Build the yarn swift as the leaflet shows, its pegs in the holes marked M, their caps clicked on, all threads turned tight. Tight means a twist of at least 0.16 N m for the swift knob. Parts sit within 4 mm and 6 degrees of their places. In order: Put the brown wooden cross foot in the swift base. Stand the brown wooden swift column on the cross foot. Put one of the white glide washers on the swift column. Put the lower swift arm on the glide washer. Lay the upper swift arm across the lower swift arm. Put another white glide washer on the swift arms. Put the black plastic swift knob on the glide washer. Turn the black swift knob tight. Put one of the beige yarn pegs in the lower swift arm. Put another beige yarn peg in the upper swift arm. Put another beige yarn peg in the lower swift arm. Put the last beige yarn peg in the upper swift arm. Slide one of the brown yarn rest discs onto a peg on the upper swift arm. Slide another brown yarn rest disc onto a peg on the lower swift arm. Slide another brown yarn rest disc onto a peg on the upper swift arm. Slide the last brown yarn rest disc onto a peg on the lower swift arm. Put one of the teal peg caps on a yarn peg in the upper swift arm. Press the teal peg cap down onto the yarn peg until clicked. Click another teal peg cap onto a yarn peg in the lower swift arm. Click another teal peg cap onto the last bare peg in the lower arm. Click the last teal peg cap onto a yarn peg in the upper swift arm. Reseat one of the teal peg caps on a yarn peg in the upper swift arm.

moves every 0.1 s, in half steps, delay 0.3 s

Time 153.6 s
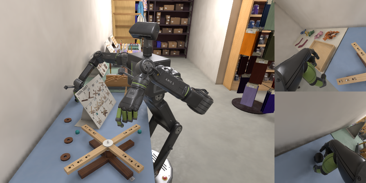C525 R361688610500600500451500587035t515512624i515581626m506543574r490540567l479539559e417594632 L490600394500600500551500586038t515489614i515417615m506457574r490460566l479461559e568591420

Rt500505500i500495500
R503498501t500504500i500494500
Rt500504500i500494500
Rt500504500i500494500
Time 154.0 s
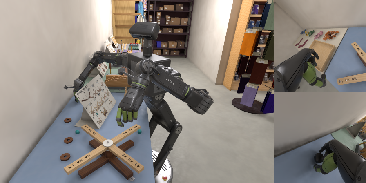C525 R361689609500600500451500587028t515517624i515576626m506543574r490540567l479539559e416594632 L490600394500600500551500586038t515489614i515417615m506457574r490460566l479461559e568591420

Rt500504500i500494500
Rt500504500i500493500
Ri500495499r500500499
Rt500510498i501489497m500500498r500500497l500500498
Rt501517496i502483495m500500497
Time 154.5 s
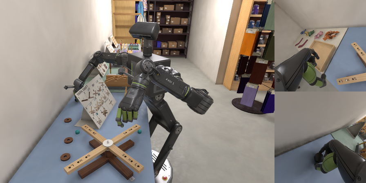C525 R361689610500600500451500587021t515520625i515570626m506543574r490540567l479539559e416594632 L490600394500600500551500586038t515489614i515417615m506457574r490460566l479461559e568591420

Rt501518496m500500497r500500497l501500497
Rt502520496i503482495m500500497r500500497
Rt501519496m500500497r500500497l501500498
Rm500500497r500500497l500500498
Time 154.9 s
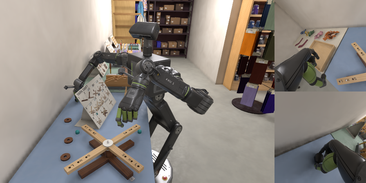C525 R361689610500600500451500587020t515521624i515568626m506543571r490540564l479539557e416594632 L490600394500600500551500586038t515489614i515417615m506457574r490460566l479461559e568591420

Rm500500497r500500497l500500498
hold
R501494502m500500497r500501497l500501498
R501470502
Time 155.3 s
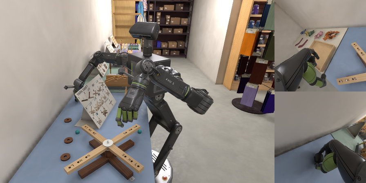C525 R361689610500600500451500587019t515522625i516568626m506544567r490540560l479539555e416594632 L490600394500600500551500586038t515489614i515417615m506457574r490460566l479461559e568591420

R502440499
R503410490m500501498r500501498l500501498
R504396480500496500500
R505412454500482500500
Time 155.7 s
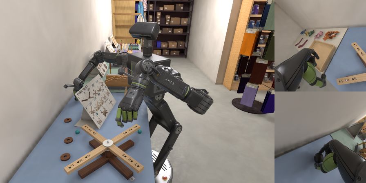C525 R361682609499600500451500587019t515522625i516568626m506544565r490541558l479540553e418593634 L490600394500600500551500586038t515489614i515417615m506457574r490460566l479461559e568591420

R507438428500464500500t502519496m500501499r499502499e496482495 Le497500499
R507458403502454499500e484480478
R510468387500450500500
R512472382500448500500
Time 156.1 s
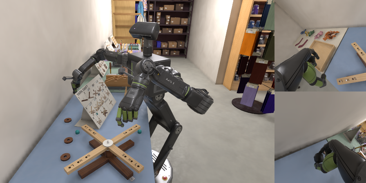C525 R362665600499600500440500580020t515522625i516568626m506545563r490542556l478541551e420588637 L490600394500600500551500586038t515489614i515417615m506457574r490460566l479461559e568591420

R512472382500448500500
R510472380500450500500
R510472380499450498500
R510472382497448499500
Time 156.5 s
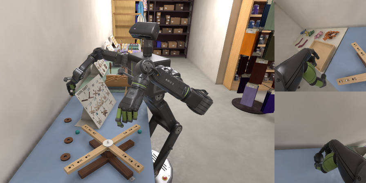C525 R364659575500600500414500551020t515522625i516568626m506545563r490543556l478541551e415586629 L490601394500600500551500586038t515489614i515417615m506457574r490460566l479461559e568591420

R510472382498448501500e475478439
R510472382498450501500e476478436 Le500496500
R510470382500450500500
R510472382500448500500
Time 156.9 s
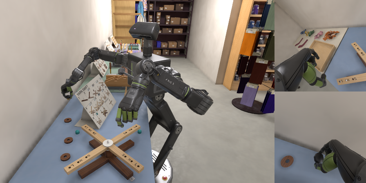C525 R365653549500600500401500516020t515522625i516568626m506545563r490543556l478541551e408582617 L490601394500600500551500586038t515489614i515417615m506457574r490460566l479461559e568591420

R510474382498448501500
R509472385498450501500
R509470385498450501500
R509470385498450501500
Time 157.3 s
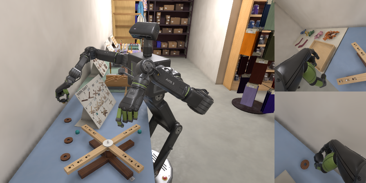C525 R367648523501600501403501477020t515522625i516568626m506545563r490543556l478541551e404579602 L490601393500600500551500586038t515489614i515417615m506457574r490460566l479461559e568591420

R510472387498450501500
R509476397498454501500
R506478413498462501500
R503482435498472501500e505498441
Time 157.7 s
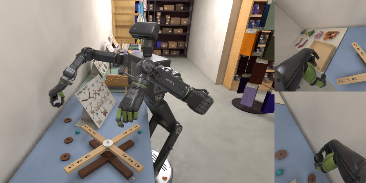C525 R369642497500600501418501443020t515522625i516568626m506545563r490543556l478541551e403578586 L490601393500600500551500586038t515489614i515417615m506457574r490460566l479461559e569591420

R504488456497480499500
R502492480498490501500
R501496496498496501500t503518496
hold
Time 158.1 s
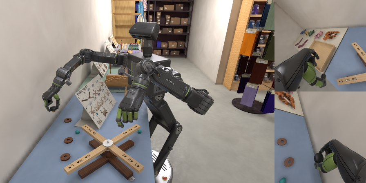C525 R370639481501600501433501426020t515522625i516568626m506545563r490543556l478541551e404578574 L490601393500600500551500586038t515489614i515417615m506457574r490460566l479461559e569590420

hold
hold
hold
R502500506
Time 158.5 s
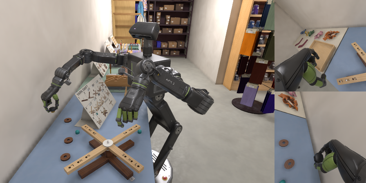C525 R370638480500600500434500424020t517522625i516568626m506545563r490543556l478541551e404578573 L490601394500600500551500586038t515489614i515417615m506457574r490460566l479461559e569590420

Rt501519495
R500498506
hold
hold
hold
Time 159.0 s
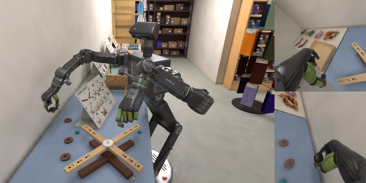C525 R370639481500600500434500425020t517522625i516568626m506545563r490543556l478541551e404578574 L490601393500600500551500586038t515489614i515417615m506457574r490460566l479461559e569590420

B499502500
B496507499
B492515498
B488523498
B484531497
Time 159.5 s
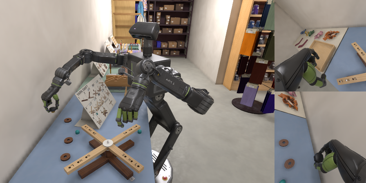C525 R371639480501600500434500425020t517522624i516568626m506545563r490543556l478541551e405578573 L490600393500600500551500586038t515489614i515417615m506457574r490460566l479461559e570590420

B481538496
B478544496
B475549495
B473554494
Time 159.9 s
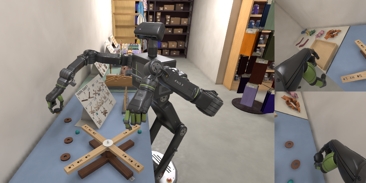C525 R383639475500600500434500425020t517522624i516568626m506545563r490543556l478541551e418578568 L502600387500600500552500586038t515489614i515417615m506457574r490460566l479461559e581590412

Rt500518496 B471557494
B470559494
B469560494
B469560494
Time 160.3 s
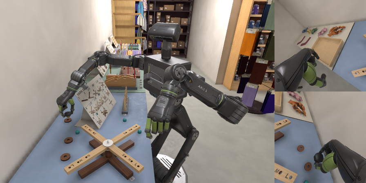C525 R404639465500600500432500426020t516522624i516568626m506545563r490543556l478541551e440578556 L521600374500600500553500585038t515489614i515417615m506457574r490460566l479461559e601590399

B470559494
B471557494
B473553495
B475549495
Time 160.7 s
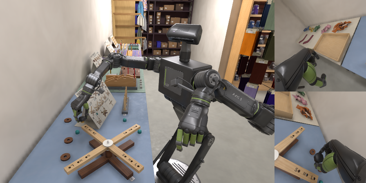C525 R428638452500600500431500428020t516522624i516568626m506545563r490543556l478541551e466578544 L544601360500600500555500584038t515489614i515417615m506457574r490460566l479461559e624590383

B478544496
B481538496
B484530497
B488523497
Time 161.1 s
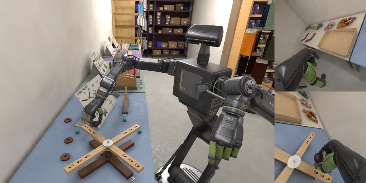C525 R448638442500600500430500429020t516522624i516568626m506545563r490543556l478541551e487578533 L562601347500600501556500583038t515489614i515417615m506457574r490460566l479461559e642590370

B492515498
B496508499
hold
hold
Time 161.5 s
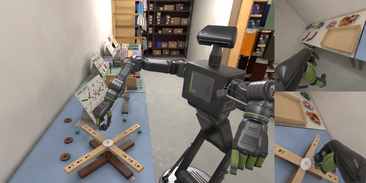C525 R458638437500600500429500429020t516522624i516568626m506545563r490543556l478541551e497578528 L571601341500600501556500583038t515489614i515417615m506457574r490460566l479461559e650590363

hold
hold
hold
hold
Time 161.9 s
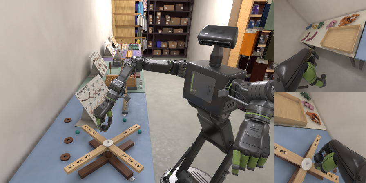C525 R457639437501600500429500429020t516522624i516568626m506545563r490543556l478541551e498578527 L571600342500600500557500582038t515489614i515417615m506457574r490460566l479461559e651590363

hold
hold
R499518504
R498540505
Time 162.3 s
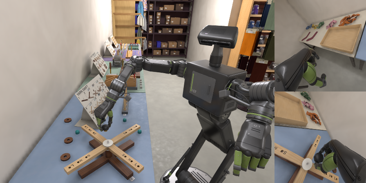C525 R458638436500600500429500429020t516522624i516568626m506545563r490543556l478541551e498578527 L571601341500600501556500583038t515489614i515417615m506457574r490460566l479461559e652590363

R498554507
R496552508500502500500
R498544505
R499532504
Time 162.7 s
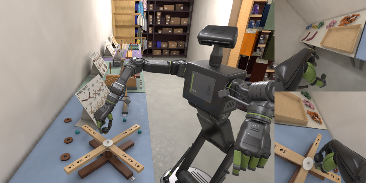C525 R457646437500600500429500429020t516522624i516568626m506545563r490543556l478541551e497582526 L571601341500600500556500583038t515489614i515417615m506457574r490460566l479461559e652590363

R499516504
hold
hold
hold
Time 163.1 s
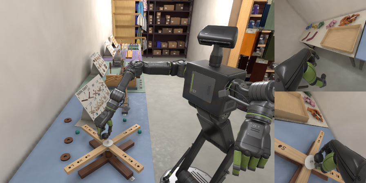C525 R457654437501600500429500430020t516522624i516568626m506545563r490543556l478541551e497586526 L571601341500600500556500583038t515489614i515417615m506457574r490460566l479461559e652590363

R512500504
R521502506
R517506507
R511508507
R506506504
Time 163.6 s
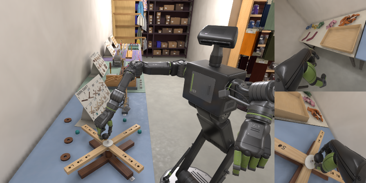C525 R458654438500600500429500430020t516522624i516568626m506545563r490543556l478541551e497586527 L571601341500600500556500583038t515489614i515417615m506457574r490460566l479461559e652590363

hold
hold
hold
hold
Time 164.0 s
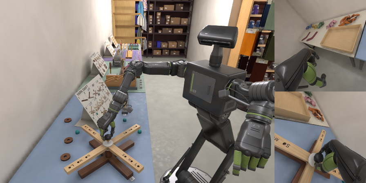C525 R460656438500600500429500430020t516522624i516568626m506545563r490543556l478541551e497586527 L571601341500600500556500583038t515489614i515417615m506457574r490460566l479461559e652590363

R501498504
hold
R501500504
R501502504
R501504504
R501506502
R499506503
R501506502
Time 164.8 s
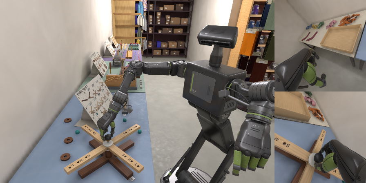C525 R460656438500600500429500430020t516522624i516568626m506545563r490543556l478541551e497587527 L571601341500600500556500583038t515489614i515417615m506457574r490460566l479461559e652590363

R501506504
R503506503
R503506503500502500500
R503504503500516500500
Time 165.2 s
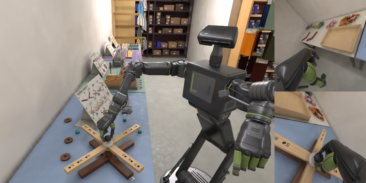C525 R460658438500600500429500430020t516522624i516568626m506545563r490543556l478541551e497587527 L571601341500600500556500583038t515489614i515417615m506457574r490460566l479461559e652590363

R503502503500530500500
R503502503500536500500
R503502503500538500500
R503504503500538500500
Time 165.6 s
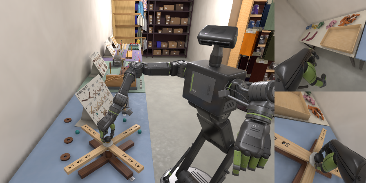C525 R460659438500600500424500436020t514522624i516569626m506545563r490543556l478541551e497588525 L571601341500600500556500583038t515489614i515417615m506457574r490460566l479461559e652590363

R503504503502536499500
R501498502500498500500
Rt504518496
R501498504
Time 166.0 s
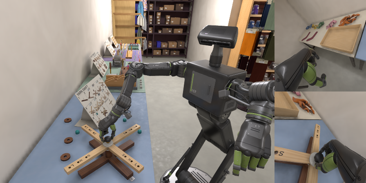C525 R460659438500600500409500459020t514522624i516569626m506545563r490543556l478541551e498587521 L571601341500600500556500583038t515489614i515417615m506457574r490460566l479461559e652590363

hold
hold
hold
Rt502517496i502483495
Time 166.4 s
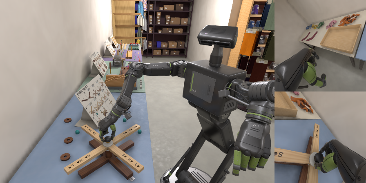C525 R460659438500600500411500455020t516522624i516569626m506545563r490543556l478541551e497587522 L571600341500600500556500583038t515489614i515417615m506457574r490460566l479461559e652590363

Rt501508499i501492499
Rt500499500i500501500
Rt500497500i500503500
Rt500495500i500504500
Ri500504500
Rt500499500i500504500m500500501r500499501l500500501
Rm500499505r500498504l500499503
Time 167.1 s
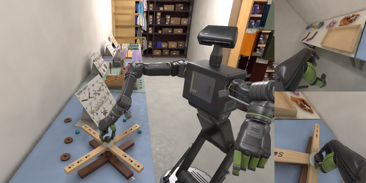C525 R460659438500600500411500455024t515520625i515571626m506545563r490543556l478541551e497587522 L571601341500600500556500583038t515489614i515417615m506457574r490460566l479461559e652590363

Ri500500499m500498507
R508496491t500501500m500498508r500499507l501498506
R518494477500498500500m500500506r500499505l500500504
R530494483m500500504r500500504l500500503
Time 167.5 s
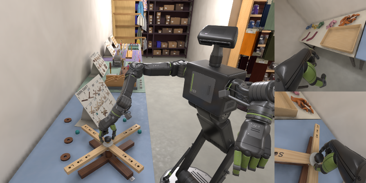C525 R460659438500600500411500455027t515518625i515576626m506545565r490541558l478541553e497588522 L571601341500600500556500583038t515489614i515417615m506457574r490460566l479461559e652590363

R538496506500498500500m500500503r500500502l500500502
R520496523500496500500r500500502l501499502
R493496523
R477498527500498500500
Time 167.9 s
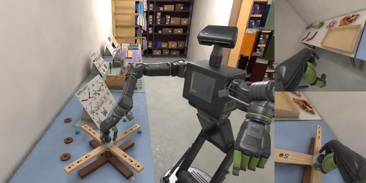C525 R465659435500600500411500454026t515518625i515575625m506543573r490541564l478540557e498587521 L571601341500600501556500583038t515489614i515417615m506457574r490460566l479461559e652590363

R474500536i498495500
R481500544500500500500i498493500
R494500544500498500500i498490500
R479500518i500488499
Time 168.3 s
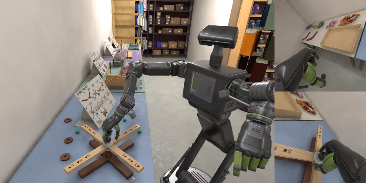C525 R464658438500600499413500451028t515518625i517581626m506543574r490540566l479539559e497587525 L571601341500600501556500583038t515489614i515417615m506457574r490460566l479461559e652590363

R448498478500496500500
R456496464i501498500
R495498474500498500500i500503500
R521498480500498500500
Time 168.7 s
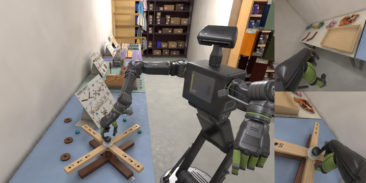C525 R459659444500600499413500450024t515518625i515572625m506543574r490540566l479539559e497587526 L571600342500600500557500582038t515489614i515417615m506457574r490460566l479461559e652590363

R525498474498496501500t505504500
R518498466498496501500t507505500i500501500
R510498463t508509500i500501500
R526500489500498500500t507512499
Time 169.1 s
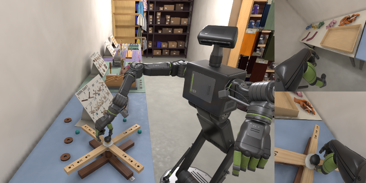C525 R457658438500600500415500448030t509514624i515574625m506543574r490540566l479539559e498588522 L571601341500600500557500582038t515489614i515417615m506457574r490460566l479461559e652590363

R553500526t505512499
R542498543498498501500t500503500
R505496532498496501500t498498500
R479496526t497496500
